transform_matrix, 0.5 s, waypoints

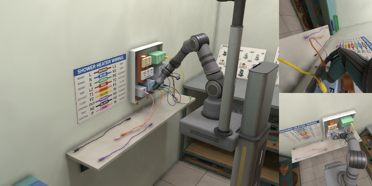R 501 -38 181, 50 3 -87, -7 100 0, 3, tips 15 26 91, 16 45 92, 6 38 52. Base. Camera -510 1363 835, 59 -72 -37, -77 -63 1
matrix: -0.865 -0.066 0.498 0.501 -0.059 0.998 0.030 -0.038 -0.499 -0.003 -0.867 0.181; gripper: 0.003; thumb: 0.015 0.026 0.091; index: 0.016 0.045 0.092; middle: 0.006 0.038 0.052
base: 0.000 0.000 0.000

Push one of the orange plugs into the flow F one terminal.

matrix: -0.865 -0.066 0.498 0.514 -0.059 0.998 0.030 -0.034 -0.499 -0.003 -0.867 0.184; gripper: 0.000; thumb: 0.015 0.031 0.089; index: 0.017 0.040 0.088; middle: 0.006 0.037 0.053
